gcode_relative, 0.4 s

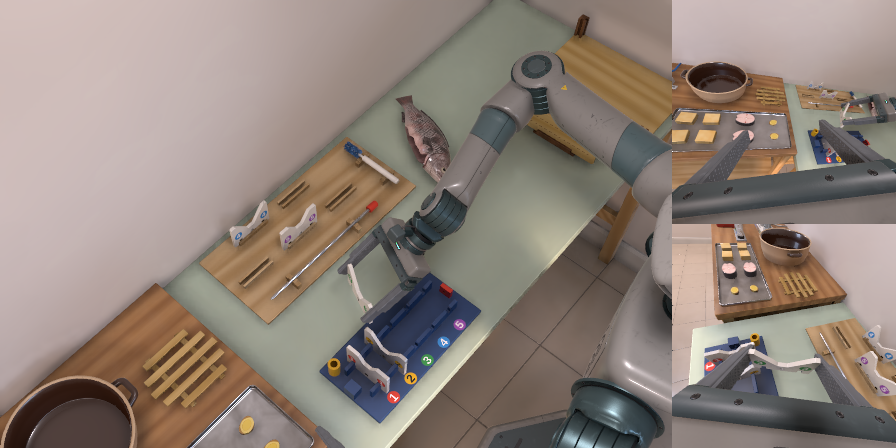R 589 50 147, 40 57 -72, 82 -57 1, 109. L 456 444 311, 71 -37 -60, -19 -92 35, 128. Base. Camera 158 713 1619, 32 -45 -84, -84 -54 -3

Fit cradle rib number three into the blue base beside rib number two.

T1 G91 G1 X-67.9 Y-6.1 Z-1.0 A-0.2 B-0.4 C16.1 S98.9
